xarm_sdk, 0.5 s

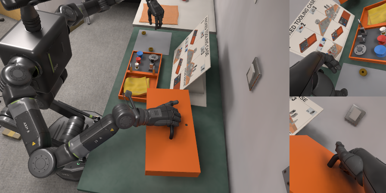R 645 -196 139, 46 25 -85, 82 25 52, 0, tips 57 99 78, 22 52 73, 5 52 75, -12 49 72, -29 47 66. L 477 456 152, 0 0 -100, -71 70 0, 46, tips 15 -16 124, 23 -77 125, 6 -77 125, -10 -40 66, -21 -39 60. Base. Camera 620 -692 862, -11 63 -77, 99 17 0
right.set_servo_cartesian([645.4, -196.2, 139.4, 148.8, -5.0, 110.1])
right.set_gripper_position(0)
right.move_thumb(56.6, 99.2, 78.0)
right.move_index(22.4, 51.8, 73.1)
right.move_middle(4.9, 51.9, 75.3)
right.move_ring(-12.2, 49.4, 72.4)
right.move_little(-29.2, 47.0, 65.8)
left.set_servo_cartesian([476.9, 456.4, 152.5, -180.0, 0.1, -134.6])
left.set_gripper_position(405)
left.move_thumb(15.0, -16.4, 123.8)
left.move_index(23.5, -77.2, 125.2)
left.move_middle(6.4, -77.2, 125.1)
left.move_ring(-9.7, -40.1, 66.0)
left.move_little(-21.5, -39.0, 59.8)
base.move(0.0, 0.0, 0.0)

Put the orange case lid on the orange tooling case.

right.set_servo_cartesian([530.9, -187.4, 147.9, 149.3, -5.1, 109.1])
right.move_index(22.4, 51.8, 73.6)
right.move_middle(4.9, 52.1, 74.9)
right.move_ring(-12.2, 49.4, 72.7)
right.move_little(-29.3, 47.2, 65.8)
left.set_servo_cartesian([476.7, 456.5, 152.6, -180.0, 0.1, -134.6])
left.move_thumb(15.0, -16.3, 123.9)
left.move_ring(-9.7, -40.1, 66.1)
left.move_little(-20.9, -39.4, 58.9)
